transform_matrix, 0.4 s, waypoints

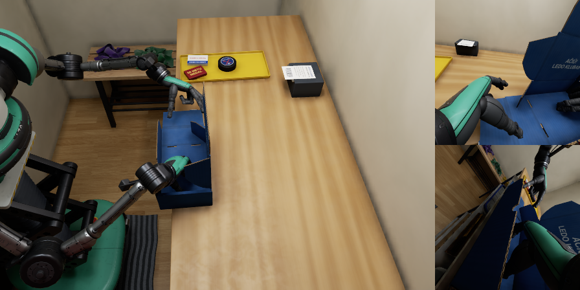R 562 -60 875, 40 0 -92, 4 100 2, 90, tips 12 -6 125, 20 104 124, 6 94 125, -10 40 62, -21 39 56. L 570 193 922, 12 -74 -66, -99 -10 -7, 96, tips 15 11 123, 24 -105 124, 6 -105 125, -10 -40 66, -22 -39 60. Base. Camera 635 -650 1775, 3 63 -78, 100 -5 0
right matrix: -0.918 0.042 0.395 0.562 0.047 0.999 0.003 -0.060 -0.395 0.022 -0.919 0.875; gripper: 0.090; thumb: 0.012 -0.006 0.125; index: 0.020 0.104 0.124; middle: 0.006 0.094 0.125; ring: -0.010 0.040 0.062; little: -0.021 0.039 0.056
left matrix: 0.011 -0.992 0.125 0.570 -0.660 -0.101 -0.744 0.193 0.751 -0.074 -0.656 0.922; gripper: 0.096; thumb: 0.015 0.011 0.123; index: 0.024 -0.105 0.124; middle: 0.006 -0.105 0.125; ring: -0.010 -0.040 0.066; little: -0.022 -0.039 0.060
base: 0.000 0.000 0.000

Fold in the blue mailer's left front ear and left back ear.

right matrix: -0.924 0.040 0.381 0.565 0.034 0.999 -0.022 -0.061 -0.381 -0.007 -0.924 0.859; gripper: 0.077; thumb: 0.015 -0.003 0.125; index: 0.024 0.098 0.126; middle: 0.006 0.098 0.125; ring: -0.010 0.041 0.061; little: -0.021 0.040 0.054
left matrix: 0.088 -0.995 0.053 0.555 -0.699 -0.100 -0.709 0.211 0.710 0.025 -0.704 0.920; index: 0.023 -0.104 0.125; middle: 0.006 -0.104 0.125; little: -0.022 -0.038 0.060
